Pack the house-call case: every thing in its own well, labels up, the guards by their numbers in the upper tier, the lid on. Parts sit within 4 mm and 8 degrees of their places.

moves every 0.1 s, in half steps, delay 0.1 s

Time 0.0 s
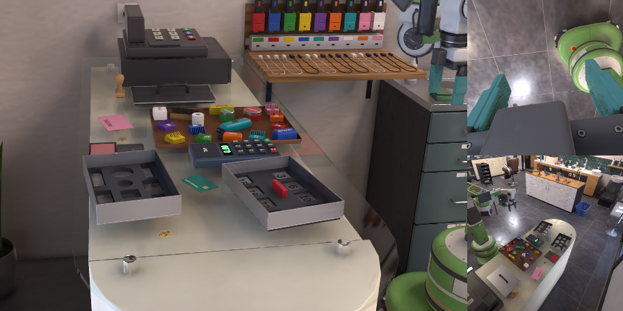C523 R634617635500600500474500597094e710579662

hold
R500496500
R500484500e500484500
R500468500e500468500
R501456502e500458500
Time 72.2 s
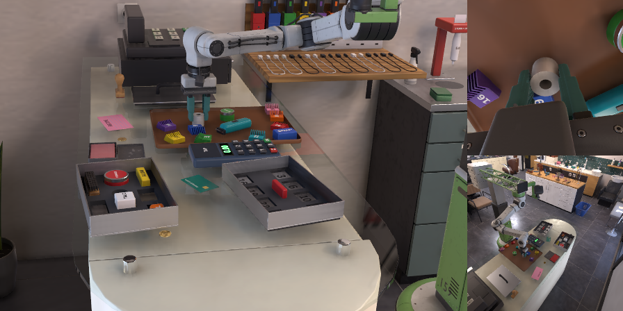C523 R477660700500600500597500526033e561598723

R500462500
R500442500e497464511
R501434497
R495442482
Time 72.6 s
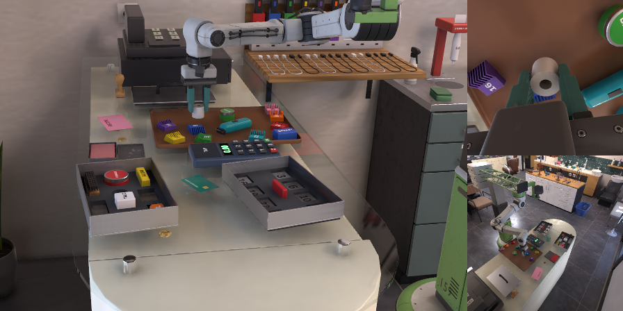C523 R477651700500600500597500526033e560594724

R487460457
R474480419
R463494384500498500500e426500473
R459500366e411502462
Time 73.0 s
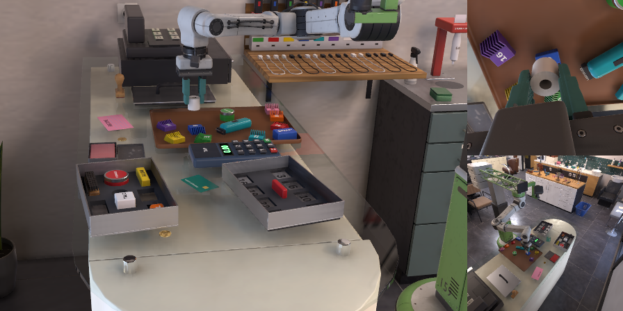C523 R473644688500600500597500526033e555590723

R459500366500498500500e410504456
R460500365e407508446
R460500365500498500500e405506436
R460500363e408504430
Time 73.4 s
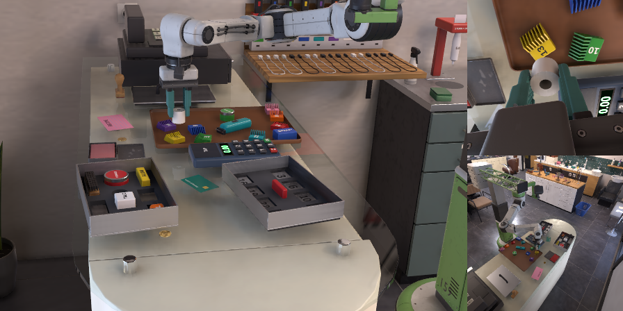C523 R465644660500600500596500527033e535591714

R459500366498498501500e411502422
R459498366498498501500e413498414
R459498366e419498407
R459498366498498501500e424496400
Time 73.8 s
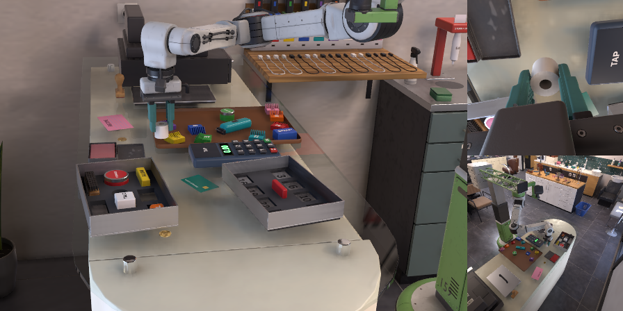C523 R456644631501600500596499529033e516591697

R459500366e429492392
R460500365501498502500
R460498365501496502500
R459498366e453486373
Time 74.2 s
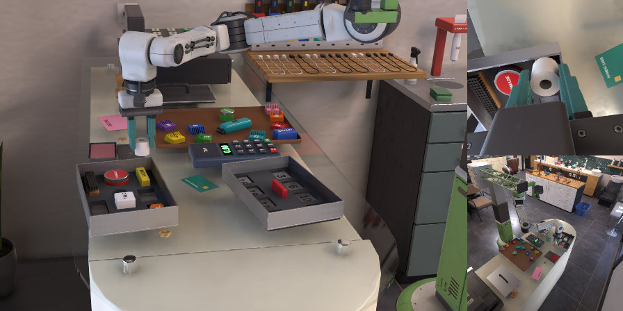C523 R447644602501600500595499530033e501589674

R460502372e465484374
R469516404
R481530440
R490534476
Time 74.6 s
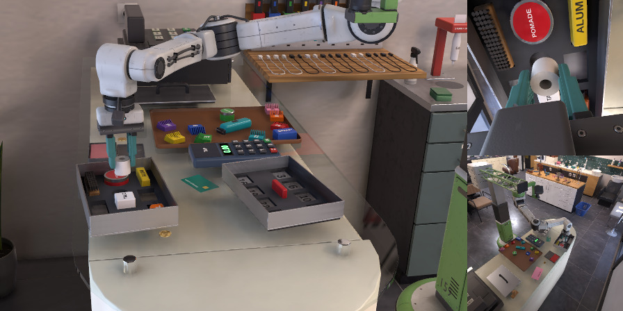C523 R440646579501600501595499531033e493587648

R496530493498498501500
R499516503
R499506503
hold
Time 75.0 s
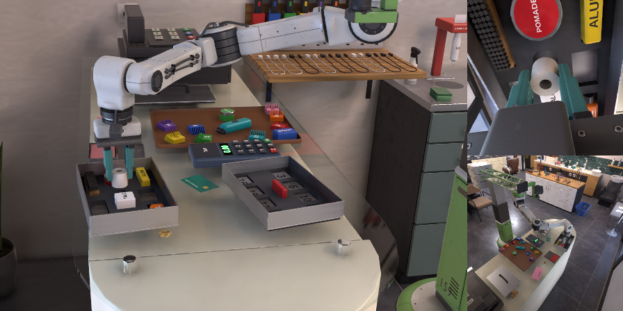C523 R439651577500600500595500532033e493590644

hold
hold
R501508502
R501518502
R501528502
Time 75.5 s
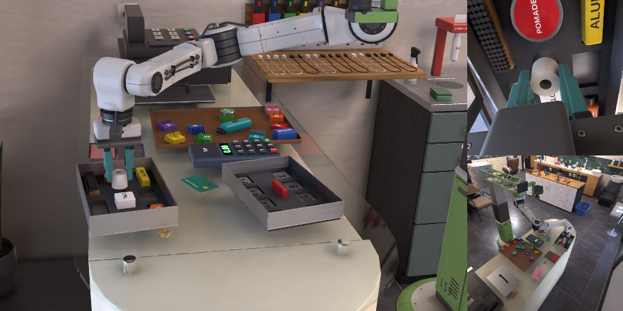C523 R439653577500600500595500532033e493591644

R500530500
R500526500e500504496
R500516500500500500510e501502497
R500508500500500500508
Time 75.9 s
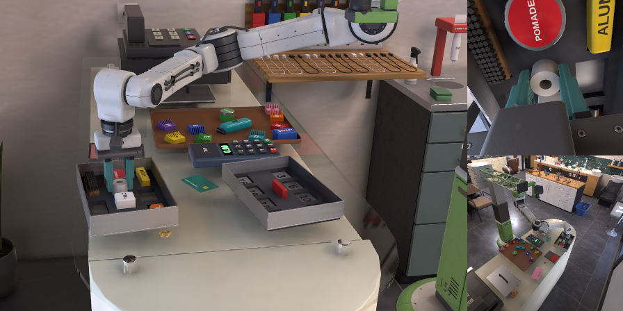C523 R439658577500600500595500532033e494593644

hold
hold
hold
hold
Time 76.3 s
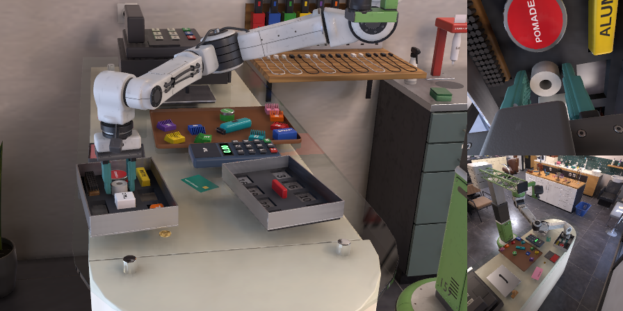C523 R439659577500600500595500532041e494594643

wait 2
R501480502
R501462502
R500446500
R501446502500500500517
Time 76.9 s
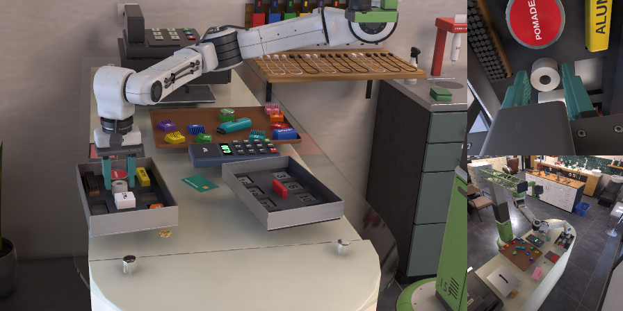C523 R439655577500600500595500532041e494592644

R509462518e498480526
R519486542e504494552
R536498583500502500500e516506593
R550500616
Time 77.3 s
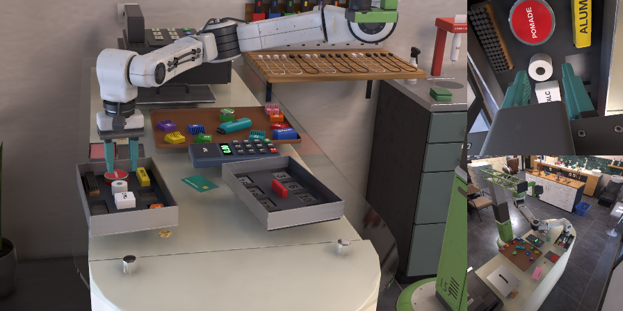C523 R441648581500600500595500532045e493589650

R557498635500504500500
R558500636e557516630
R560502635502504499500e568512625
R558500636e579510619
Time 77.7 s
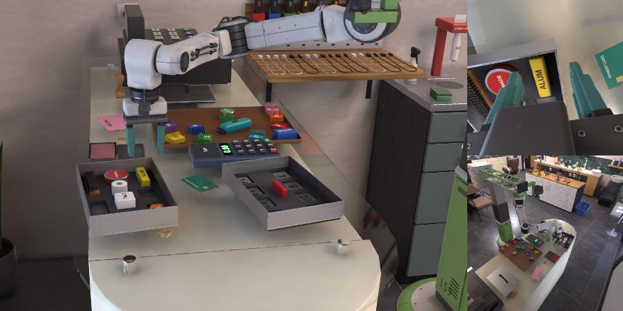C523 R452648607499600500596501529058e503593677

R558500636499504498500e586506611
R559500638e594502605
R559500638502504499500e600502595
R558500636e606500585
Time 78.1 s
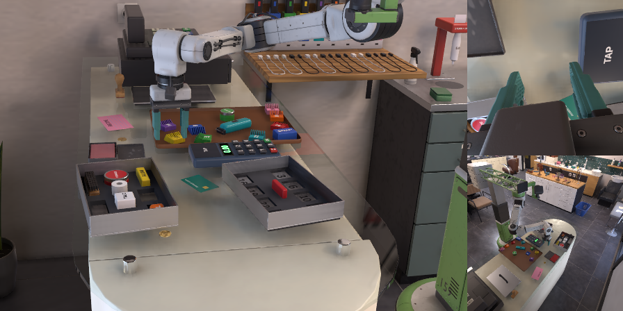C523 R464648636499600499596501527058e521594701

R558500636501502497500e611496576
R558500636499502498500e615492567
R558500636500504500500e617490557
R558500636502504499500e617486548
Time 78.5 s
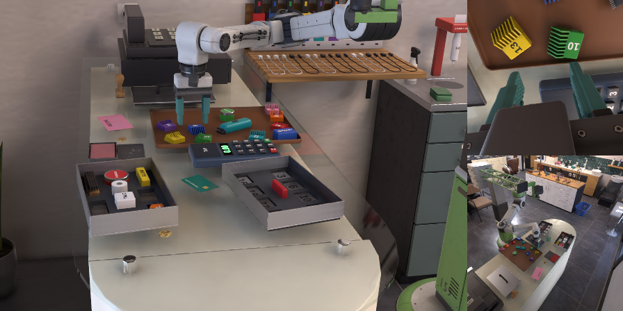C523 R477648665500600499597500525058e545594718

R559500634502504499500
R559500634
R557498635500504500500
R555500629e590482513
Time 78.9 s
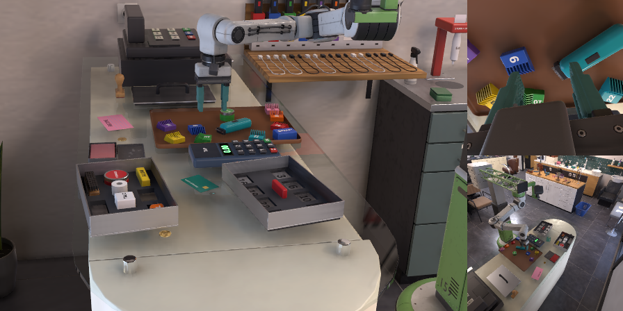C523 R489648693500600500597500523058e569592726

R543510597
R526518561502502499500
R512516528
hold
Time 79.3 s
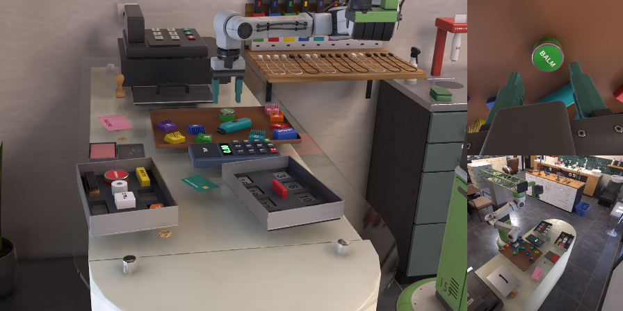C523 R498650714500600500598500521058e584590728

hold
hold
hold
R500510500
R500524500
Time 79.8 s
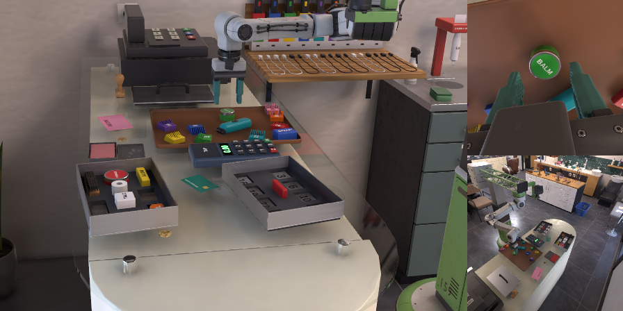C523 R499651715500600500598500520058e584591728

R500534500
R500536500
R500530500
R500520500500500500480
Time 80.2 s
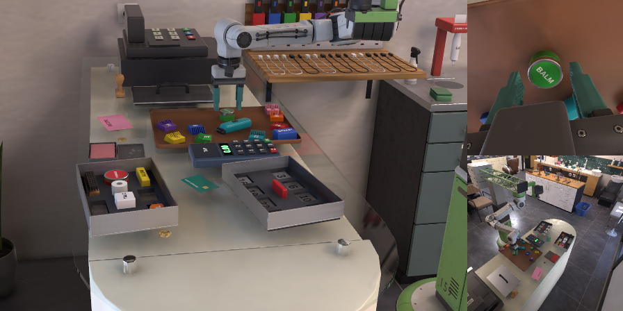C523 R499657716500600500598500520058e584594727

R500510500
hold
hold
hold
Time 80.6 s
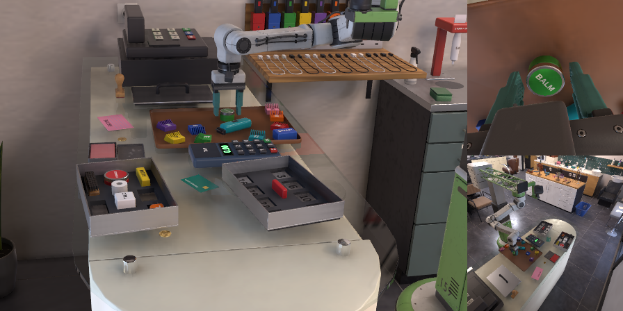C523 R499660715500600500598500521058e584596726

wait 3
R500500500500500500495
hold
hold
R500482500
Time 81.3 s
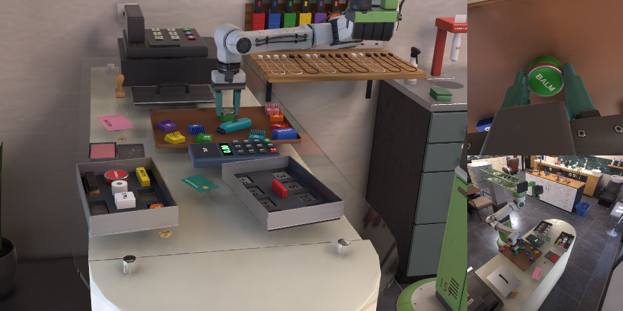C523 R499660715500600500598500521043e584596726

R498462496500498500500e497474508
R495442482500490500500e492462511
R488432459499480498500e479460511
R476442418499462498500e456468507
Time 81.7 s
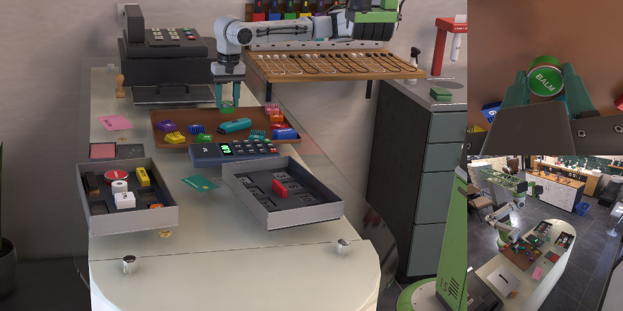C523 R498651713500600500597500525043e584592727

R466460385500446500500e433478501
R461480367500438500500e416490494
R461494365500436500500e405498486
R461500365500436500500e396500477
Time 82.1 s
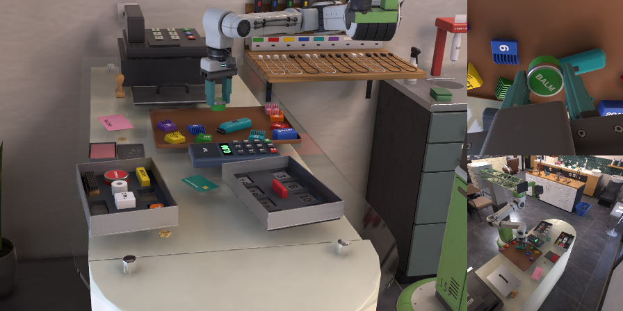C523 R491644689500600500580500560043e570587728

R460500365498438501500e392500468
R460500365498438501500e390500460
R460500365498436501500e387498450
R460498365500436500500e383496438
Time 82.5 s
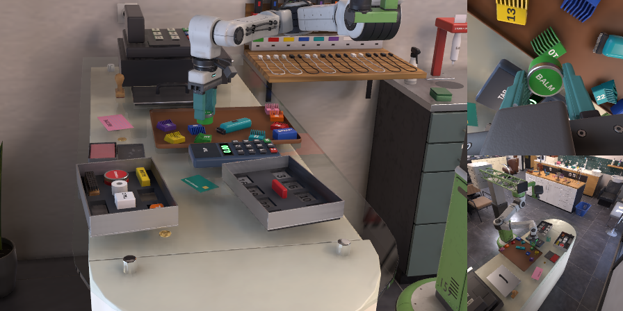C523 R482644660500600500544500590043e548586721

R460498365500438500500e388498429
R460498365498438501500e390494417
R460500365498436501500e398492410
R460500365500436500500e406494404
